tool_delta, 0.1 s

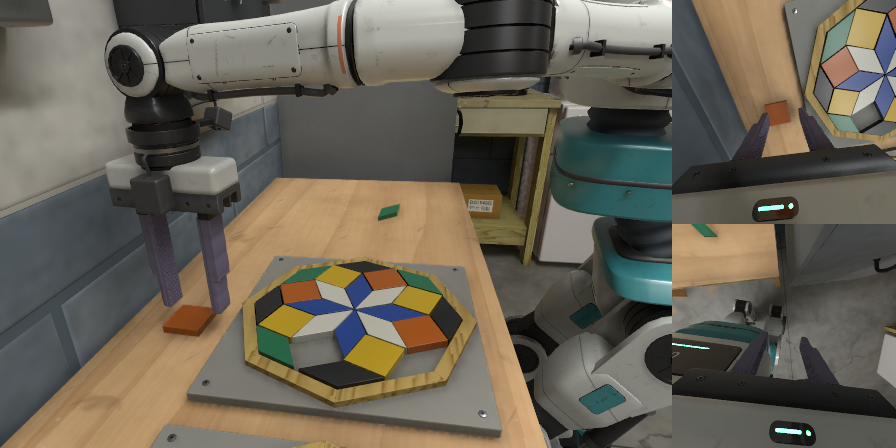R 436 29 950, 0 100 0, 40 0 92, 60. L -173 270 426, 1 100 0, 96 -1 -27, 54. Base. Camera 310, -1 39 92, 100 2 0

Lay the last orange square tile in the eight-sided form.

R500500500500500500500 L498488512501499493500 B500500500
